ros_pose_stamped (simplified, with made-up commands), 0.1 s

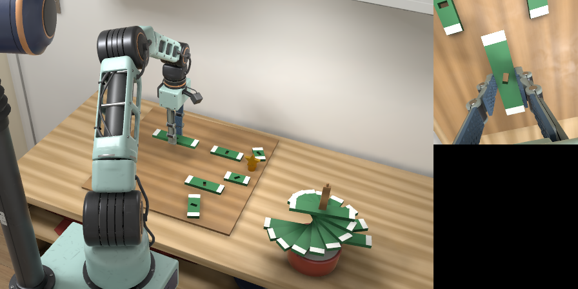R 612 162 102, 1 0 -100, -100 -2 -1, 33. Base. Camera -582 -447 1105, 73 29 -61, 39 -92 4
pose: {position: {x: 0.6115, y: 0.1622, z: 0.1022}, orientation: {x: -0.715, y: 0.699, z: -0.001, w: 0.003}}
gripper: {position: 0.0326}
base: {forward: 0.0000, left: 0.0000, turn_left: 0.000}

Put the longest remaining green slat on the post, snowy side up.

pose: {position: {x: 0.5983, y: 0.1194, z: 0.1272}, orientation: {x: -0.736, y: 0.677, z: -0.002, w: -0.001}}
gripper: {position: 0.0228}
base: {forward: 0.0001, left: 0.0000, turn_left: 0.000}
